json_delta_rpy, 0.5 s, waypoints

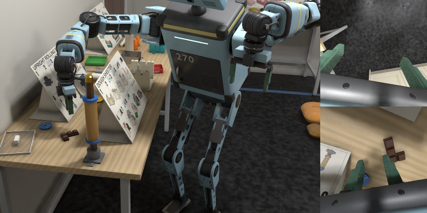R 600 -342 101, 0 3 -100, 53 85 3, 36. L 462 389 363, 0 0 -100, 0 100 0, 110. Base. Camera 1654 778 887, -76 -47 -45, -54 84 3

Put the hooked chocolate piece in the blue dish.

{"right": {"position": {"x": 27.4, "y": 36.3, "z": -41.1}, "rotation": {"roll": -1.2, "pitch": 0.6, "yaw": 3.8}}, "left": {"position": {"x": 0.0, "y": -0.2, "z": 0.2}}, "base": {"forward": 0.4, "left": 0.2, "turn_left": 0.0}}
